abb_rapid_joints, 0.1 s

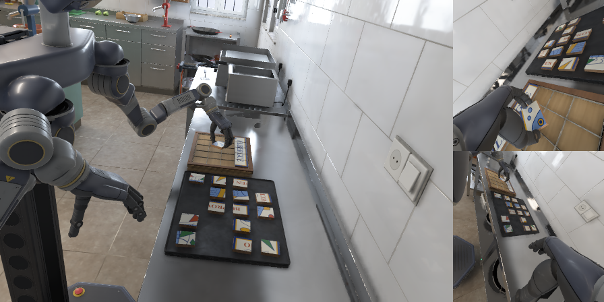R joints 102 61 -37 127 112 -114 -17, 243 -317 274, 0 0 -100, 74 67 0, 96, tips 15 -12 123, 21 106 124, 4 106 125, -13 107 122, -28 104 102. L joints 70 47 -31 64 64 -91 -68, 463 505 73, 8 -6 -99, -83 54 -10, 51, tips 15 -13 124, 24 -79 125, 6 -80 125, -10 -43 56, -22 -42 51. Torso joints 591. Base. Camera 434 -831 715, 4 89 -45, 99 2 12
T_ROB_R: MoveAbsJ [101.8,60.7,-37.0,126.7,112.1,-114.1,-16.8], vmax, fine, tool0;
T_ROB_R: g_MoveTo 96.0;
T_ROB_R: Set_thumb [15.0,-12.0,123.1];
T_ROB_R: Set_index [21.1,105.7,124.2];
T_ROB_R: Set_middle [4.0,106.3,125.3];
T_ROB_R: Set_ring [-12.5,106.7,121.6];
T_ROB_R: Set_little [-28.1,104.4,102.2];
T_ROB_L: MoveAbsJ [70.3,46.9,-31.1,64.2,64.2,-91.3,-68.1], vmax, fine, tool0;
T_ROB_L: g_MoveTo 51.1;
T_ROB_L: Set_thumb [14.6,-13.4,124.3];
T_ROB_L: Set_index [24.0,-79.4,125.3];
T_ROB_L: Set_middle [6.5,-79.7,125.5];
T_ROB_L: Set_ring [-10.1,-43.1,55.8];
T_ROB_L: Set_little [-22.0,-42.2,50.7];
Set_torso [591.2];
Set_base [0.0,0.0,0.0];

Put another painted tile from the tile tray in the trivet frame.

T_ROB_L: MoveAbsJ [69.6,50.4,-28.3,56.8,62.4,-85.4,-66.4], vmax, fine, tool0;
T_ROB_L: g_MoveTo 36.3;
T_ROB_L: Set_thumb [16.1,-28.0,122.6];
T_ROB_L: Set_index [23.4,-71.0,124.5];
T_ROB_L: Set_middle [5.6,-72.0,123.4];
T_ROB_L: Set_ring [-10.4,-42.5,55.8];
T_ROB_L: Set_little [-21.4,-41.7,51.1];
Set_base [0.0,0.1,0.0];
